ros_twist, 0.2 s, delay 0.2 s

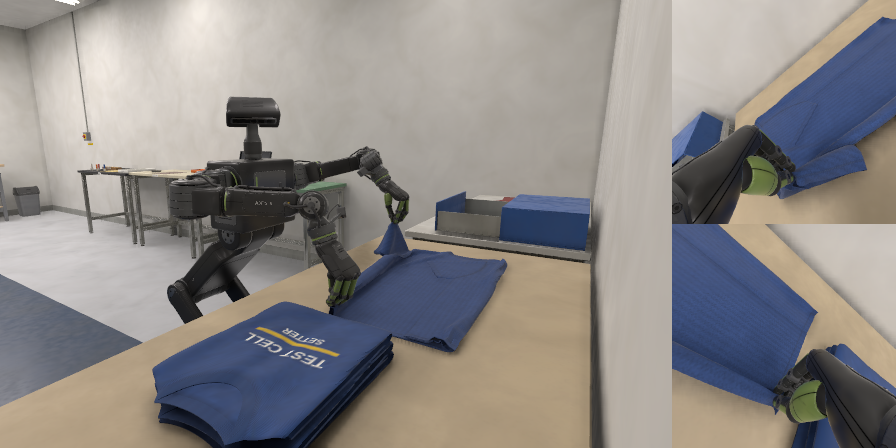R 577 -314 850, -25 0 -97, 97 0 -25, 0, tips 15 38 125, 21 51 126, 4 48 124, -13 47 122, -28 49 109. L 497 188 941, 0 0 -100, -100 0 0, 0, tips 14 -40 125, 23 -49 125, 3 -50 126, -13 -47 122, -28 -49 109. Base. Camera 1027 -1020 1202, -53 82 -21, 84 54 0

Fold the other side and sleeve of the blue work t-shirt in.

right_twist: {linear: {x: -0.045, y: 0.000, z: -0.002}, angular: {x: 0.00, y: 0.00, z: 0.00}}
right_gripper: {position: 0.000}
right_thumb: {thumb_x: 0.000, thumb_y: 0.000, thumb_z: 0.000}
right_index: {index_x: 0.000, index_y: 0.000, index_z: 0.000}
right_middle: {middle_x: 0.000, middle_y: 0.000, middle_z: 0.000}
right_ring: {ring_x: 0.000, ring_y: 0.000, ring_z: 0.000}
right_little: {little_x: 0.000, little_y: 0.000, little_z: 0.000}
left_twist: {linear: {x: -0.002, y: 0.000, z: 0.001}, angular: {x: 0.00, y: 0.00, z: 0.00}}
left_gripper: {position: 0.000}
left_thumb: {thumb_x: 0.000, thumb_y: 0.000, thumb_z: 0.000}
left_index: {index_x: 0.000, index_y: 0.000, index_z: 0.000}
left_middle: {middle_x: 0.000, middle_y: 0.000, middle_z: 0.000}
left_ring: {ring_x: 0.000, ring_y: 0.000, ring_z: 0.000}
left_little: {little_x: 0.000, little_y: 0.000, little_z: 0.000}
cmd_vel: {linear: {x: 0.038, y: 0.000}, angular: {z: 0.00}}
